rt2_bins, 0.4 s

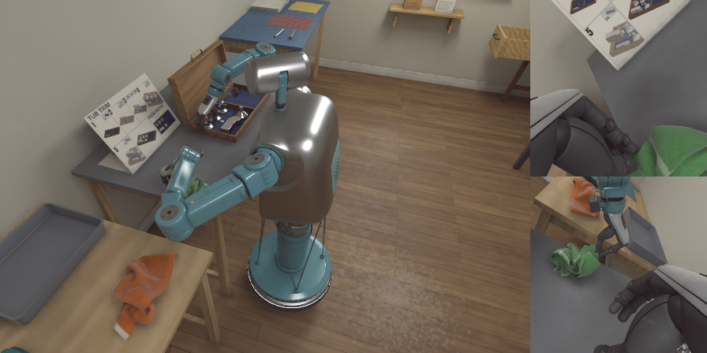R 438 -79 1003, 0 -1 -100, 43 90 0, 40, tips 15 19 124, 24 74 125, 7 74 125. L 479 193 880, 0 0 -100, -100 0 0, 0, tips 14 -34 124, 24 -45 124, 6 -48 125. Base. Camera -146 954 1824, 22 -69 -69, -95 -31 1

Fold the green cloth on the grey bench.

0 128 128 128 128 128 128 148 128 128 128 128 128 128 128 128 128 122 105 181 129 138 121 255 128 128 128 128 128 128 128 128 128 128 128 128
